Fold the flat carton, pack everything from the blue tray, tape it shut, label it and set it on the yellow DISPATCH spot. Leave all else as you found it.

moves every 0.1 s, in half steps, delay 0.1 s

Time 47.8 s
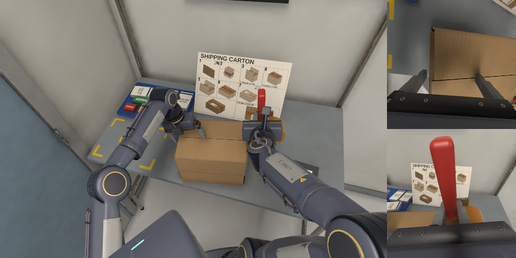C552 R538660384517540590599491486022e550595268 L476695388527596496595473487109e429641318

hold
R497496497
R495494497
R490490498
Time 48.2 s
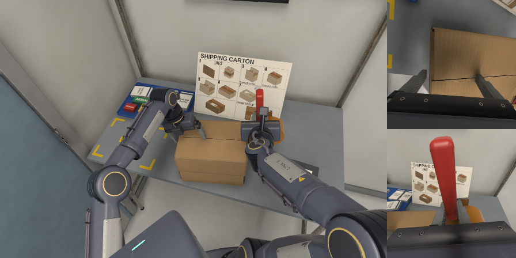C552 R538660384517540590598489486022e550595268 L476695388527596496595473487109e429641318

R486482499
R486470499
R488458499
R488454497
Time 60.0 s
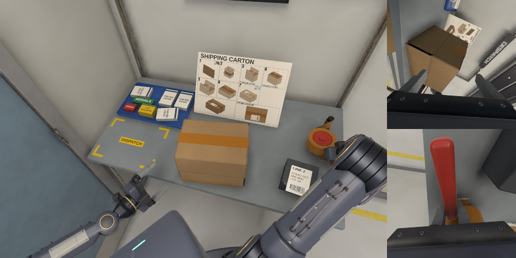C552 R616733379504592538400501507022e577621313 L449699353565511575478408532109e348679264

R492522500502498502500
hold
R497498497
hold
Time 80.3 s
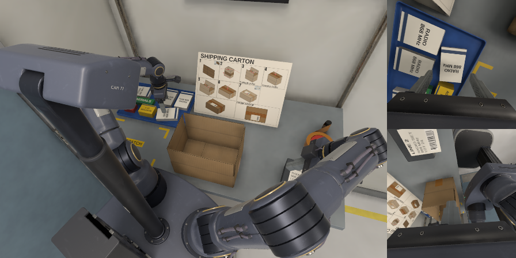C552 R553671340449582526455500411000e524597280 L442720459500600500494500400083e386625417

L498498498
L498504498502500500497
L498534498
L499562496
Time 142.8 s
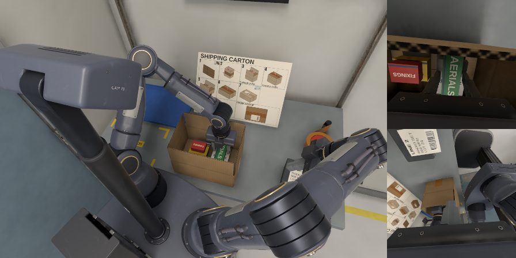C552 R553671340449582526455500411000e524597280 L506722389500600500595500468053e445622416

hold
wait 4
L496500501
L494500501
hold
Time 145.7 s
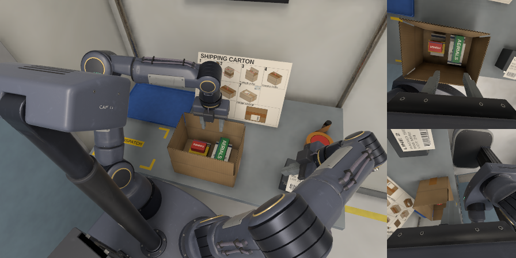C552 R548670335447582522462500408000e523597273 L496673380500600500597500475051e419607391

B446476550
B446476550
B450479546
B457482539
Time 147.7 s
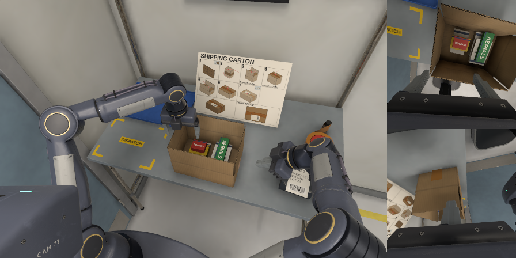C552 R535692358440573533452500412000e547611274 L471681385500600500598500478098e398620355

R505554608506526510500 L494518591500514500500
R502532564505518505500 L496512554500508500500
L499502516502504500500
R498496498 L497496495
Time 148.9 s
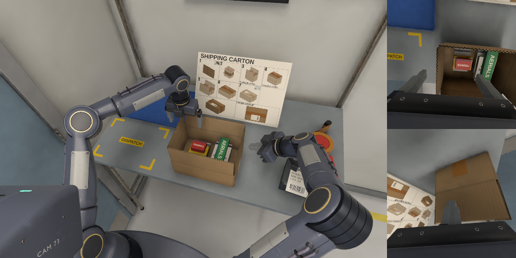C552 R532702380442567547437500422000e552621287 L472691403500600500595500468110e405631363

R449500516498502500500e493502515 L532520486
R446508515e494506519 L536506485
R446520515500500500500 L545506483
R452528512 L547514482
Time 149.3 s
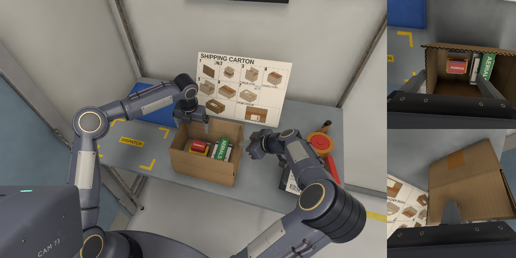C552 R523702384443567547437500423000e550620290 L479697401500600500595500468110e410634364

R465534509 L549522482
R479534504 L545530483
R487536501 L540536484
R494534499 L532542486
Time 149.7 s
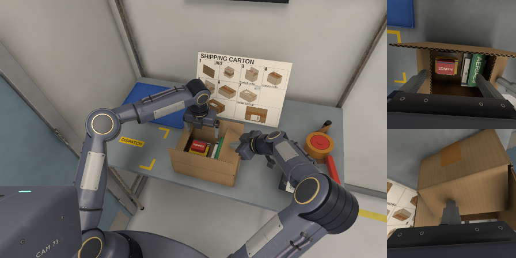C552 R515708386442567547437500422000e550623294 L489702398500600500595500468110e419637364

R498530498 L525544489e518530510
R501520496 L518544492
L511542494
R519494486 L505530497
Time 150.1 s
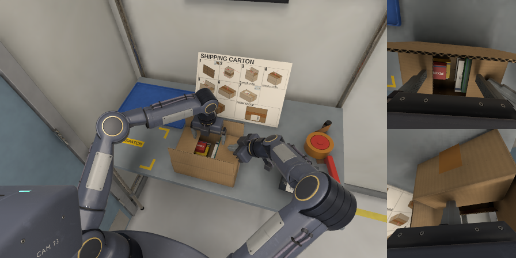C552 R514713387442567547437499422000e551626297 L494711396500600500595501468110e423642365

R550472466 L500516498
R565450449500502498500 L500508498
R565446438500504498500
R539456433501512494500
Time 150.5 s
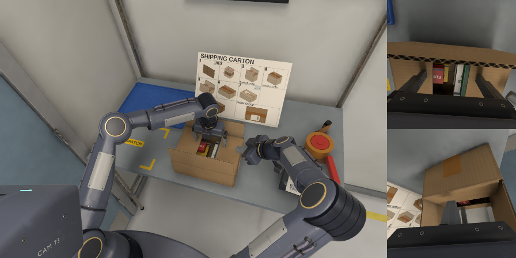C552 R523707380443567547436500423000e552621289 L495716396500600500595500468110e424644366

R503472421501522486500
R479480411502530482500
R471484410502534480500 L498502498
R459488417500532482519
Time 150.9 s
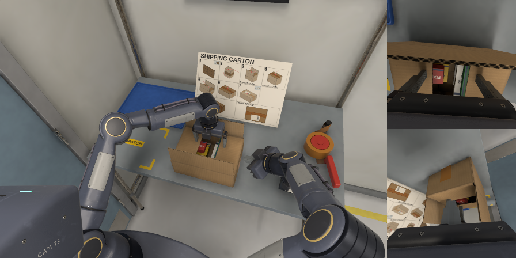C552 R526700363457571556425507434000e544608271 L495716396500600500595500468110e424644366

R442492428500526484500
R424498453500516490540
R409502478499508496540
R407504496500502500540
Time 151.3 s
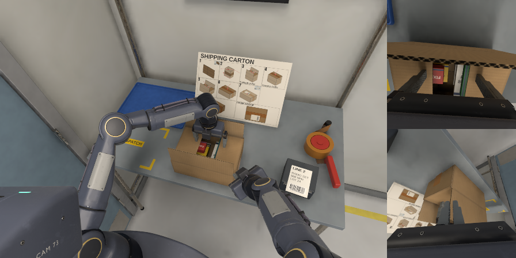C552 R514698349477574563415517450013e530599257 L495716396500600500595500468110e424644366

R420502503500500500540
R432502501500500500540
R443500506500498500540
R474500523500498500529
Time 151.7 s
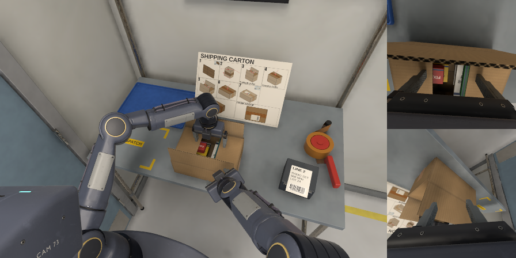C552 R497699349479574563415517451071e526597262 L495716396500600500595500468110e424644366

R504500540
R516506551
R517514555
R516522557
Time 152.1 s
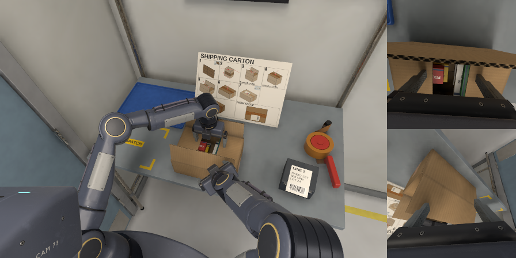C552 R495700356478575563415517450099e526598270 L495716396500600501595500468110e424644366

R516530551
R511538541
R507542532 L497488495
R505538524 L497446495
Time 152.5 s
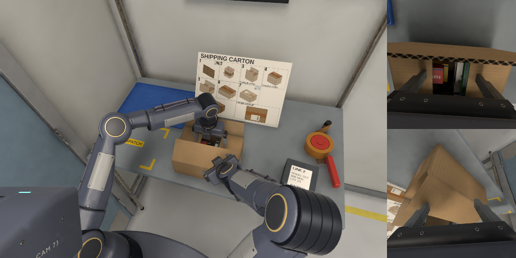C552 R499707366479575563415517451100e532604282 L495716396501600501595500468110e424644366

R501534513 L497406497500500500500
R499528506e520526529 L493386503502500500500
R498522502 L483394513508500500500
L457414538521498498500e460456485
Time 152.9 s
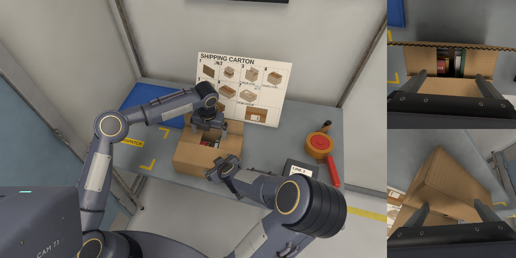C552 R500714370479574564415518451100e538610289 L495699396500600501595500468110e423637362

L434432557531498497500e435456488
L425448570538498496500e427458486
L440462577538498496500
L477482587531500497500
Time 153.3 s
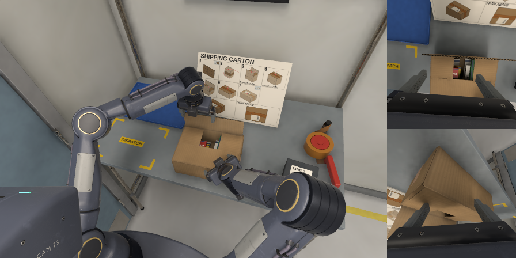C552 R500715370479574564415518451100e538611290 L483684407503597522595504469110e411627359

L508502584521500498500
L518524567
L515544544504500501500
L507566516
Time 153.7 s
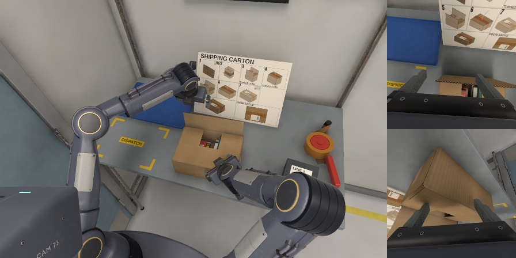C552 R500715370479574564415518451100e538611290 L482684425504593537595508471110e413629360

L496572489e487516513
L483546455e465490502
L478512434e455470488
L477500427
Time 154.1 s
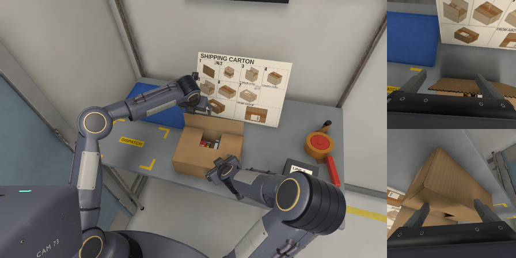C552 R500715370479574564415518451100e538610290 L481696423504592538595508471110e411632363

L477504429496500501500
L478516432480500506500
L482528435467502511500
R500504502 L484544441461502512500
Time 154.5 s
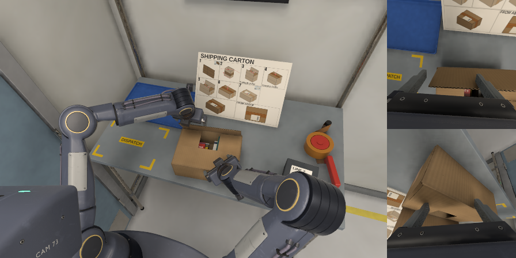C552 R500715369479574563415518450101e538611290 L476698409502594534596508472110e404626359

L485554456463502512500
L488556469467504511500
L491548476473504510500
L490532469e503524513
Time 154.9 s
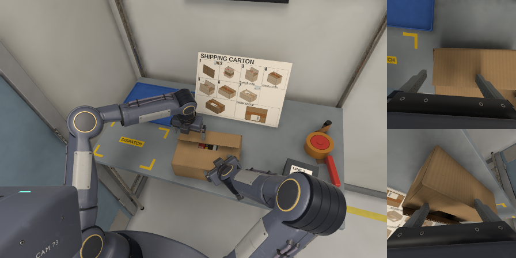C552 R500715369478574563415518450100e539611290 L474708400495599510595508470110e407632363

L489520465
L493514478
L497512493
hold
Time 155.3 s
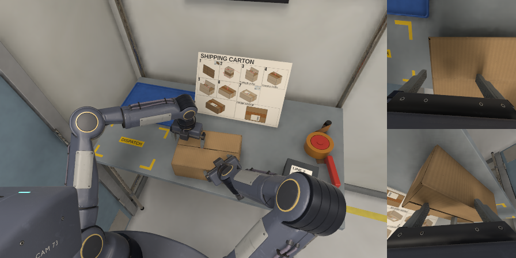C552 R500715370478574563415518450100e538611290 L472713395493600504595508469110e406634364

hold
R515468489 L493510492495494493500
R535434479498502502497 L490516488492486482500
R560428476498504502500 L490518488491488476500
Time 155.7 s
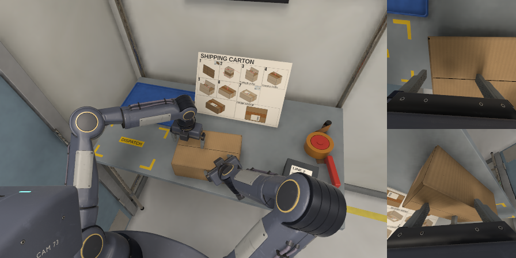C552 R501713369478575563415518450100e537609287 L472714395496600502595505470110e404634365

R588446482498506502492 L492518490491492474500
R610480493493512503500 L497520493491498474500
R627506501489518504487 L503520497493500474500
R628520506487522503500 L502514498497502485500
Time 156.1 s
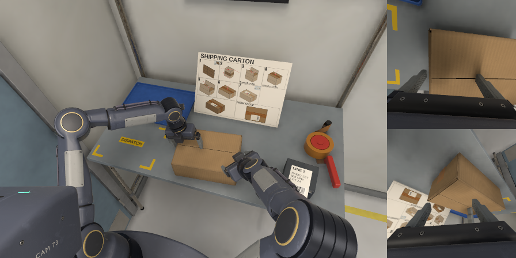C552 R520702366481576562412515454092e533602274 L471717393517598497596482478110e392636365

R634522507487524503493 L500508498
R632522506487524503500
R630522504487524503493
R630522506487524501500
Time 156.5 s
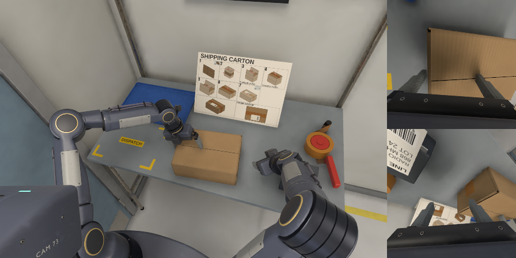C552 R548707367488581557405508469078e537605279 L471718393525597495594475477110e388637366

R632522506487524501493e531538544
R628522506487522501500
R628522506489522504493
R628520506489524504500
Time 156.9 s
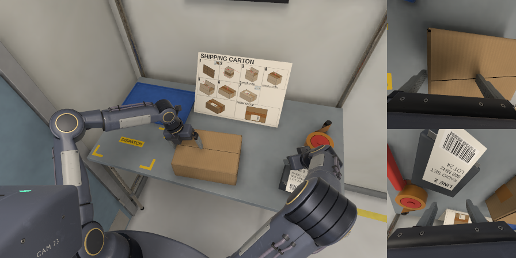C552 R577712369496587550401504485064e543613288 L471718393525597495594475477110e388637366

R628520506487524501493
R623518507487522501500
R618518505489520502500
R577512503494514501500
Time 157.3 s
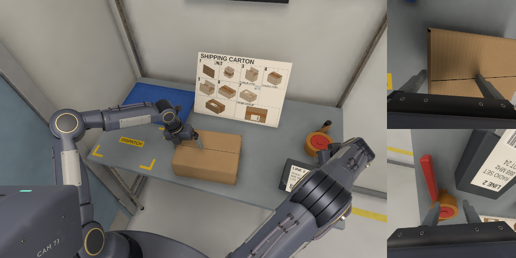C552 R605717370501591541400500502050e551628300 L471718393525597495594475477110e388637366

hold
hold
L498504498500500502500
hold
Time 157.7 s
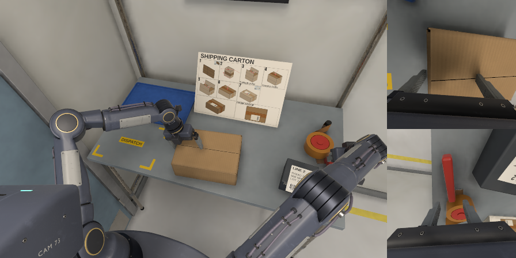C552 R615718370502592538400499508050e555637303 L471718393525597495594475477110e388637366

R500498500
L500504498
R499498494 L502504498500502502500 B500499502
R500498490500502500500 L505504497 B500499504
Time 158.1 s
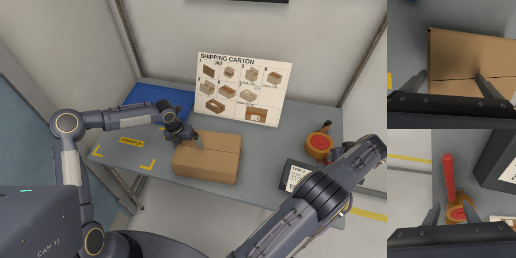C552 R615718371503592538400500508050e555637303 L471718393525597495594475478110e388637366

R505498487 L507504495500504502500 B500498505
R506498483500504500500 L507504495 B500498507
R507498477 L511504496500504502500 B500497509
R508498473500504498500 L513504495500506502500 B500497511
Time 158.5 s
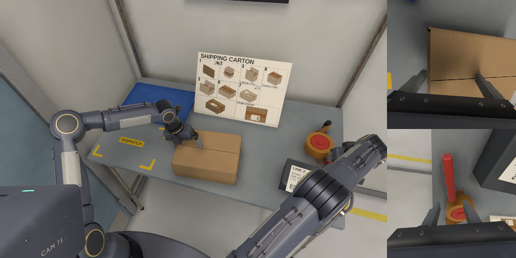C552 R615718371503592538400499508050e555636303 L471718393525597495594475478110e388638365

R511498470500506498500 L515504495500506502500 B501496512
R510498465500506500500 L517504496500508502500 B501495514
R512498462500506500500 L520504494500508502500e520516511 B500495516
R515498460500506500500 L522504493502508502500 B500495517
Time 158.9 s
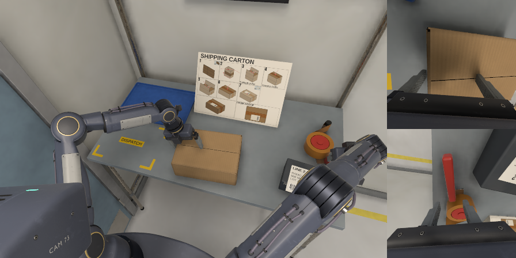C552 R615718371503592539400500508050e556633304 L472718393525597494594474478110e389639364

R513496458500508500500 L522504493502508502500 B501494517
R516500454500508500500 L524504493500508502500 B501494519
R519498453500508500500 L526506493500510502500 B500494520
R515498448500508500500 L526504491500510502500 B500493522
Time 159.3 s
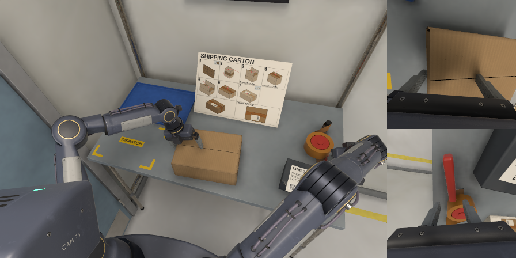C552 R615718370503592539400500508050e557630305 L472718393525597495594474478110e390640362

R518498447500510500500 L526504491502510502500 B501492523
R518498447500510500500 L528504492502510502500 B501492523
R520498447500510500500 L528506494500510502500 B501493523
R518498445500508500500 L529504490500512502500 B501493524
